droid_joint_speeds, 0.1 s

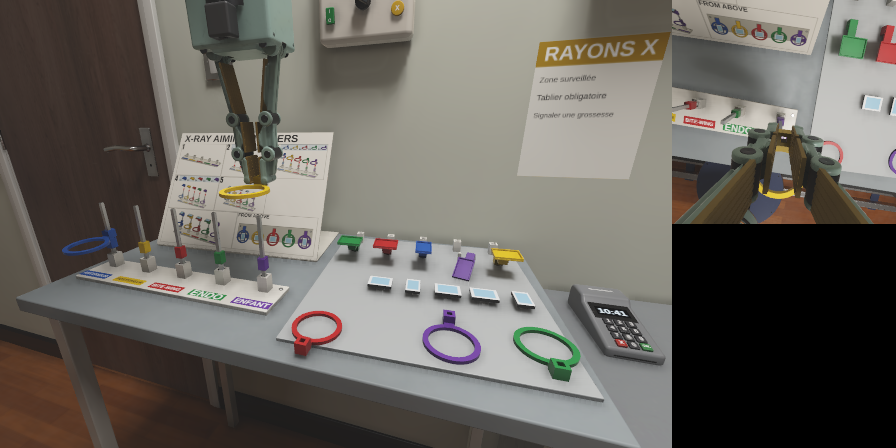R joints 14 15 126 -1 38 -16, 561 -133 219, 2 -1 -100, 5 -100 2, 15. Torso joints 50. Camera 135 -400 284, 90 30 -31, 31 -95 -1

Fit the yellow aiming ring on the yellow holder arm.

[-0.42, -0.08, 0.09, 0.01, -0.02, 0.41, 1.00, 0.000]
